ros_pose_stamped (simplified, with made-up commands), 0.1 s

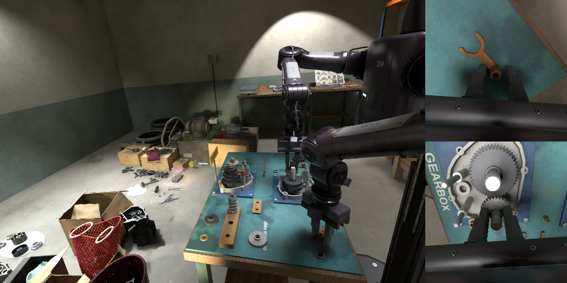R 363 -17 88, 0 0 -100, 100 2 0, 21. L 305 262 21, 0 0 -100, -64 77 0, 28. Base. Camera 439 776 508, 27 -90 -35, -96 -25 -10
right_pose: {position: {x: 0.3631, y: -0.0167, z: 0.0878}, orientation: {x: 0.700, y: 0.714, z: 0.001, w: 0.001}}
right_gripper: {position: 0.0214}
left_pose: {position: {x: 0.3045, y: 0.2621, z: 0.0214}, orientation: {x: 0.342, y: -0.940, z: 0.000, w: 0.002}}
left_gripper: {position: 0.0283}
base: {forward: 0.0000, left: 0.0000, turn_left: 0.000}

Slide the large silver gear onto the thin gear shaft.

right_pose: {position: {x: 0.3632, y: -0.0164, z: 0.0872}, orientation: {x: 0.700, y: 0.714, z: 0.002, w: 0.001}}
right_gripper: {position: 0.0364}
left_pose: {position: {x: 0.3047, y: 0.2623, z: 0.0213}, orientation: {x: 0.343, y: -0.939, z: 0.000, w: 0.002}}
left_gripper: {position: 0.0083}
base: {forward: -0.0001, left: -0.0001, turn_left: 0.000}
